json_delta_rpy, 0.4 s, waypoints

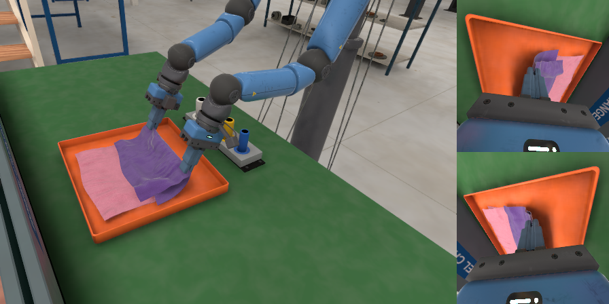R 656 85 64, 43 5 -90, -89 -11 -44, 2. L 628 309 64, 44 5 -90, 89 11 44, 2. Base. Camera 847 871 569, -42 -69 -60, -89 45 10

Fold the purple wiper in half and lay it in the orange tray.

{"right": {"position": {"x": -34.2, "y": -4.5, "z": -34.8}, "grip": 0.00}, "left": {"position": {"x": -34.7, "y": -4.7, "z": -34.4}, "rotation": {"roll": -0.2, "pitch": 0.3, "yaw": 0.3}, "grip": 0.00}}
